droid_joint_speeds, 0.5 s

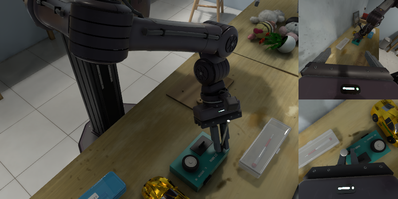R joints 103 21 -117 99 -77 -19 23, 544 -145 52, 41 -29 -87, -57 -82 0, 13. L joints 48 85 -39 105 -46 47 -114, 503 251 269, 28 -88 -39, -94 -33 7, 110. Torso joints 622. Base. Camera 633 -543 619, -44 54 -72, 80 59 -5

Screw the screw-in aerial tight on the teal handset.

[0.05, -0.09, -0.07, -0.05, -0.01, 0.11, 0.16, 0.91, 0.00, 0.00, 0.00, 0.00, 0.00, 0.00, 0.00, 0.00, 0.000, 0.000, 0.000, 0.000]
